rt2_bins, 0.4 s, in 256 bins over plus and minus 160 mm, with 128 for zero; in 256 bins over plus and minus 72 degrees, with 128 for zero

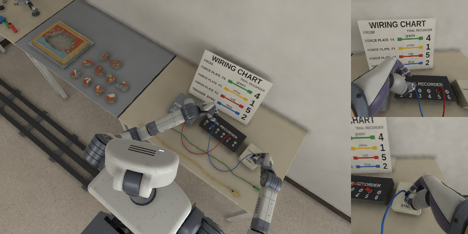R 574 -258 870, 10 58 -80, 97 -23 -4, 0, tips 14 37 124, 16 58 125, 7 45 63, -10 43 56, -22 42 51. L 605 26 948, 17 -55 -82, -96 -29 0, 10, tips 15 -29 124, 15 -65 126, 6 -43 74, -10 -40 66, -21 -39 59. Base. Camera 12 -135 2087, 36 26 -90, 61 -79 2

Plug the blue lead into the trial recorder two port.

0 128 129 127 128 128 128 255 128 128 128 128 128 128 128 128 128 128 128 128 128 128 128 128 128 128 128 128 128 229 128 128 128 128 128 128 128 128 128 128 128 128 128 128 128 128 128 128
